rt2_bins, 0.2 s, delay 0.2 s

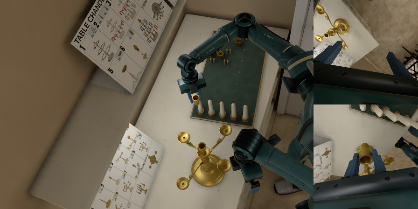R 458 -346 275, -1 25 -97, -100 0 1, 31. L 398 122 582, 0 0 -100, 0 100 0, 110. Base. Camera 524 443 1626, 7 -52 -85, -95 22 -21

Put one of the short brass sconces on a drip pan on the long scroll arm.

0 149 163 140 129 128 125 255 128 128 128 128 128 128 0 128 128 128
